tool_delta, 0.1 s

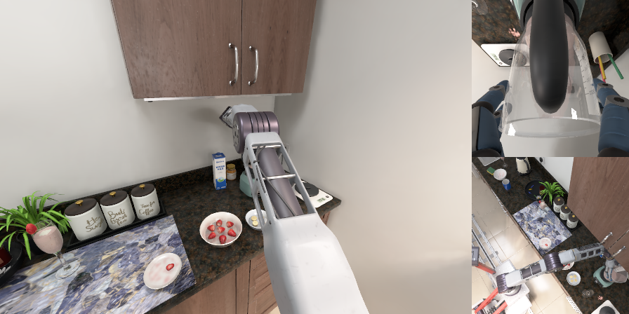R 125 317 889, 62 70 36, -52 1 85, 115, tips 19 -65 148, 18 66 148, -18 70 145, -18 -69 146. Base. Camera 611, 0 40 92, 100 0 0

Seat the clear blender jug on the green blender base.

R499502504499497501485t499542499i500436495m500446502r500556501 B500500500
